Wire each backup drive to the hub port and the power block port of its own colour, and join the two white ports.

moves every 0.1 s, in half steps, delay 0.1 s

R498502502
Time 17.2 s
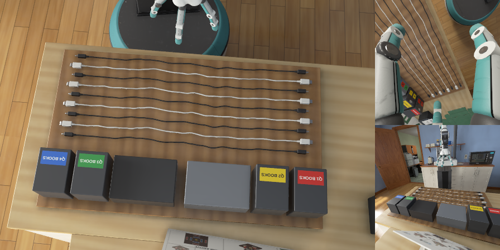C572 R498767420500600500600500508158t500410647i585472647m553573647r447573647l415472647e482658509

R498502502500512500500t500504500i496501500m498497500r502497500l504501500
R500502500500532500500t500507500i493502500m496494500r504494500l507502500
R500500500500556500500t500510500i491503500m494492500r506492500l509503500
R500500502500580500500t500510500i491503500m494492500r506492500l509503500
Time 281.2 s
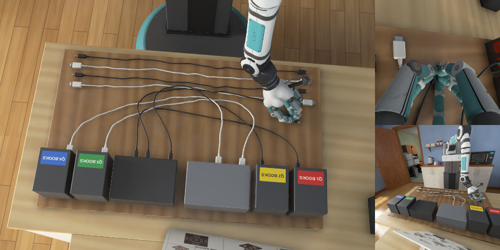C572 R584844372556569454423523440008t500488644i509496643m505507643r495514645l488492645e540703423

Rt500485503i516495504m509514504r490508502l487499502
R498496500i515496504r490508502l486499502
R498496500m506508502r490507502l487499502
Rr491506502l489500502
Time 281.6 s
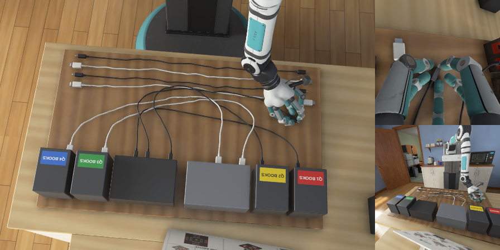C572 R584843372556569454423523440032t500474647i523492646m513520646r488520646l479492645e540702423

R497500503r492505501l491500501
R497498503r493504502l492500502
R497486505m501501500r493504502l492500502
R495474505r495503502l494500502
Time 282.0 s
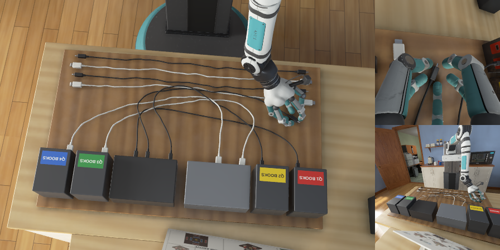C572 R584842372556569454423523440038t500473647i526492647m515521646r483523646l472491646e540701424

R486468511r500500501l500500501
R478472519r504498499l505500499
R471480527r505497499l506500499
R467488529
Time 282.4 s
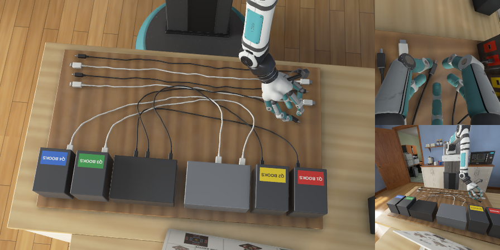C572 R581836375556569454423523440040t500473647i526492647m515522646r482524647l471491647e538695425

R471492525
R479496519
R490498510
hold
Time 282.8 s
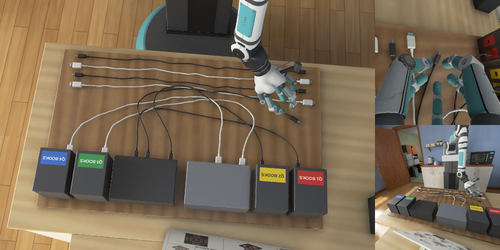C572 R576834379556569454423523440038t500473647i526492647m515522646r484522647l474492647e535691425

hold
R502502498
R512504489500496502500
R524506478500492502500
R531512471498490500500
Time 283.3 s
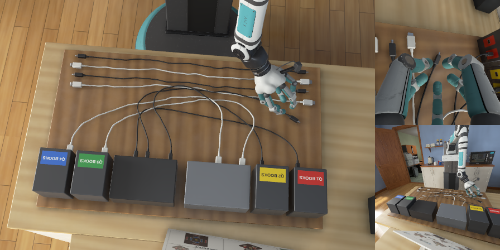C572 R577834378556569455424522439038t500473647i526492647m515522646r484522647l474492647e535692425

R532518469498490500500
R526528478
R517532486500498500500
R507532494
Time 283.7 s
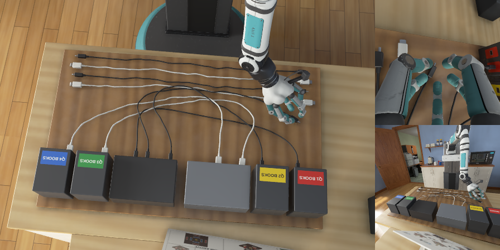C572 R584838372559570458428521434038t500473647i526492647m515522646r484522647l474492647e538697424

R502524498
R500512500
hold
Rr498501501
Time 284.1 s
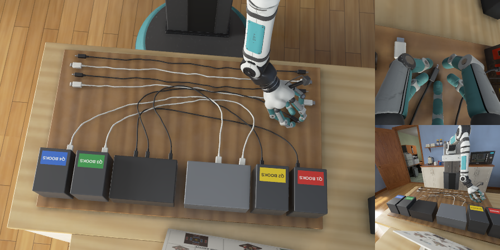C572 R585843371559570458428522434037t500473647i526492647m515522646r486521646l476491646e539702423

Rl497501501
R500504502t500502500i498500500m500499500r499499501l499501501
R500506502t500505500i494502500m498496500r501496501l503502501
R500508502t500509500i491503500m496493501r503494501l506503501
R500508502t500510500i489503500m494491501r504492501l508504501
R498508502t500505500i494502500m494491500r499500501l501502501
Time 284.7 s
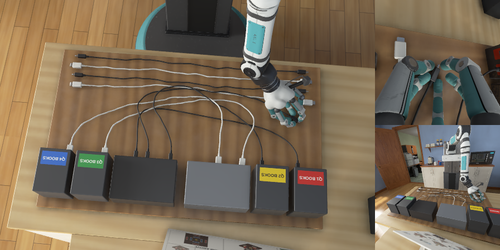C572 R585843371558570458428522434026t500480647i520494647m513518647r489517647l482492646e539702423

R498508502t500505500i494502499m496495499r497501500l497501500
Rt500502499i497501498m498497498r500496499l502503499
Rt500506497i491503495m495494495r504490496l508506496
R498506502t500510494i486505491m491488491r508484492l515508492
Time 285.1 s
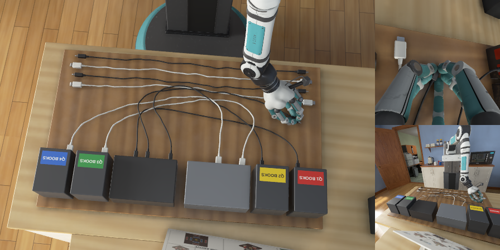C572 R585844371559570458428522434014t500486646i513496646m508511646r492516646l485492646e539703423

Rt500512492i482506488m489485488r510481487l519510487
Rt500508495i488504492m493490492r507484490l514509491
Rt500505497i492503495m495493495r504487493l510508493
Rt500509494i487505490m492489491r508482488l516510489
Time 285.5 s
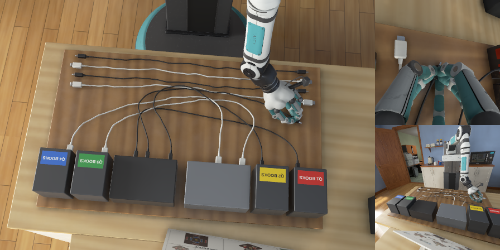C572 R585845371559570458428522434007t500489644i508497643m505507643r495514645l489492645e539703423

R498498500
R498488500
R498474502i487505491
R495454505
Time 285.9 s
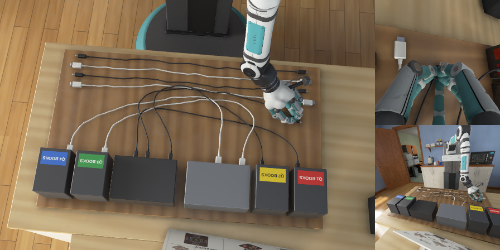C572 R585843371559570458428522434006t500490643i508497643m505507643r495514645l489492645e539702423

R491436508500504500500
R482422512500516500500
R474412520500528500500
R469406525498534500500
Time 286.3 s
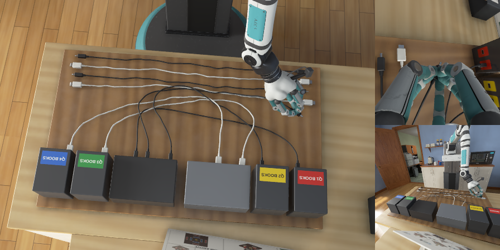C572 R582828373555570454423522440006t500490643i508497643m505507643r495514645l489492645e538690427

R465406528498538500500
R457412528500538500500
R445420528500538500500
R430434525498540500500
